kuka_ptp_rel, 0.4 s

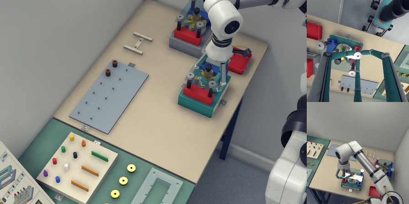R joints 122 67 -99 121 -74 98 154, 392 -242 145, 0 0 -100, 17 99 0, 25, tips 0 -19 198, 16 10 199, -17 9 199. Torso joints 279. Base. Camera 48 793 1439, 29 -53 -80, -85 -52 4

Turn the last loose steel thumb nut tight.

PTP_REL {A1 -1.71, A2 0.01, A3 2.22, A4 -0.23, A5 -0.08, A6 0.89, A7 -50.01}
GRIP(30.8)
SET_thumb({thumb_x 0.0, thumb_y -2.4, thumb_z 0.1})
SET_index({index_x 3.0, index_y 1.4, index_z 0.1})
SET_middle({middle_x -1.8, middle_y 1.5, middle_z -0.1})
SET_torso({t1 -1.3})
